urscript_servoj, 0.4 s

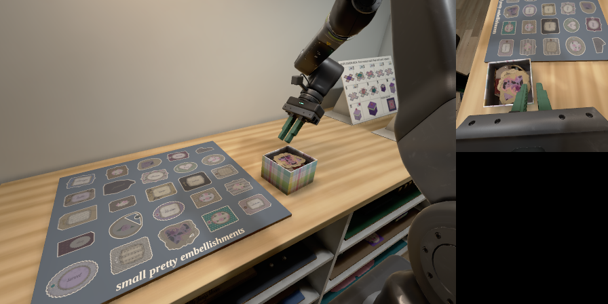R joints 27 50 69 33 86 -132, 532 -168 112, -5 64 -76, 100 8 0, 16. Torso joints 461. Base. Camera 84 273 403, 77 -41 -49, -48 -88 -1
servoj([0.4777, 0.8762, 1.2066, 0.5818, 1.4930, -2.3017])
rq_move(218)
set_torso([0.461])
set_base([0.000, 0.000, 0.0000])

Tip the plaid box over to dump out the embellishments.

servoj([0.4757, 0.8802, 1.2060, 0.5775, 1.4876, -2.3112])
set_base([0.000, 0.000, -0.0001])
